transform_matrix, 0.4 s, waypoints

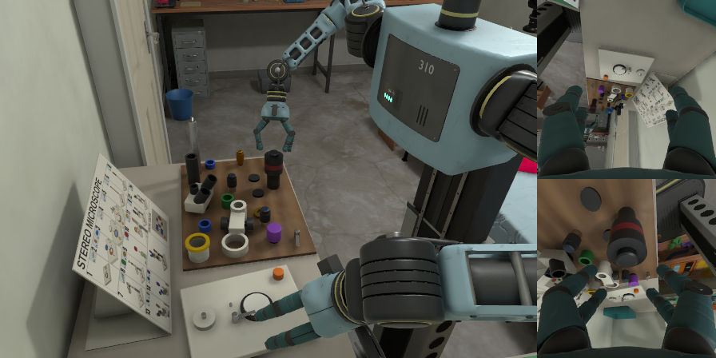R 229 -403 174, 22 44 -87, -89 46 0, 77, tips 19 -46 131, 19 47 131, -19 36 131, -19 -37 131. L 443 273 347, 6 -54 -84, 99 11 0, 112, tips 19 66 131, 19 -66 131, -19 -66 131, -19 66 131. Base. Camera 623 567 811, -29 -75 -59, -93 36 1
right matrix: -0.399 -0.889 0.225 0.229 -0.772 0.458 0.442 -0.403 -0.495 0.003 -0.869 0.174; gripper: 0.077; thumb: 0.019 -0.046 0.131; index: 0.019 0.047 0.131; middle: -0.019 0.036 0.131; ring: -0.019 -0.037 0.131
left matrix: -0.098 0.993 0.060 0.443 0.832 0.115 -0.542 0.273 -0.546 -0.003 -0.838 0.347; gripper: 0.112; thumb: 0.019 0.066 0.131; index: 0.019 -0.066 0.131; middle: -0.019 -0.066 0.131; ring: -0.019 0.066 0.131
base: 0.000 0.000 0.000

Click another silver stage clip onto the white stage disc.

right matrix: -0.399 -0.889 0.224 0.229 -0.770 0.457 0.445 -0.402 -0.498 0.005 -0.867 0.179; gripper: 0.067; thumb: 0.019 -0.042 0.131; index: 0.019 0.042 0.131; middle: -0.019 0.041 0.131; ring: -0.019 -0.041 0.131
left matrix: -0.098 0.993 0.060 0.443 0.832 0.115 -0.543 0.273 -0.546 -0.003 -0.838 0.347
